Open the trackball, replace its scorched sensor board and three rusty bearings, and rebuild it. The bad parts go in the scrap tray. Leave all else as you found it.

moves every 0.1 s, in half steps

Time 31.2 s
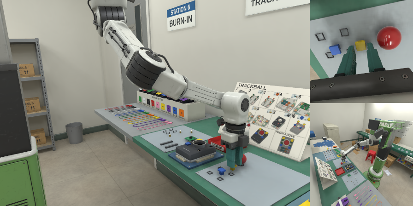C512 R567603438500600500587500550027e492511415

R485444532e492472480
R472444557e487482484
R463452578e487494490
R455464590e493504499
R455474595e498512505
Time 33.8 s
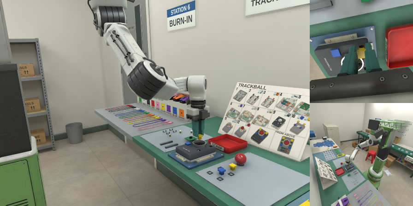C512 R544592488500600500587499550020e492519421

R524462443e498458468
R533480423
R536498416
R539512412
R538524413e489482485
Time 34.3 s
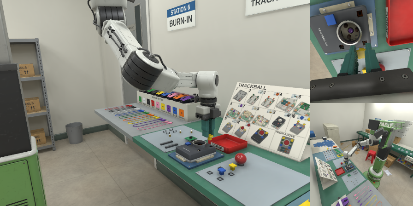C512 R552588469500600501587500550020e489511413

R535536418e494490492
R532546426e499498498
R525554444
R516558465
R506552484
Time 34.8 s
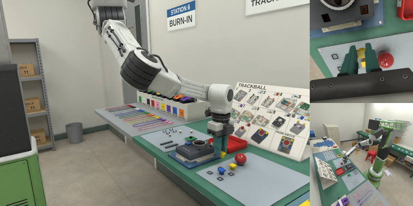C512 R559600453500600501587500550020e489512414

R502538495
R500522500
R498510501500500500510
R498502501500500500507
R500500500
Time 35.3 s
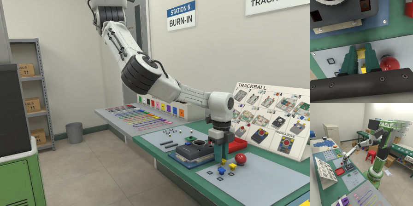C512 R559606452500600500587500550020e489515415

hold
hold
hold
hold
hold
R500486500
